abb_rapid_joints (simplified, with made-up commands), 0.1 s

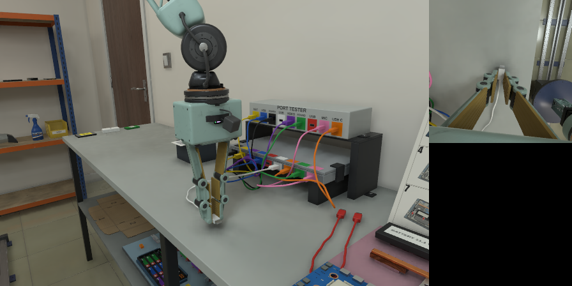R joints 37 36 111 0 33 59, 603 -428 40, 0 0 -100, -100 9 0, 15. Torso joints 22. Camera 268 -917 343, 56 79 -25, 81 -59 -4
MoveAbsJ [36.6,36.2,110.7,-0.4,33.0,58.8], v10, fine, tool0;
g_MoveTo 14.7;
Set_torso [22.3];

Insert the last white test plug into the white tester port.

MoveAbsJ [36.8,32.9,108.5,0.0,38.5,51.5], v300, fine, tool0;
g_MoveTo 0.0;
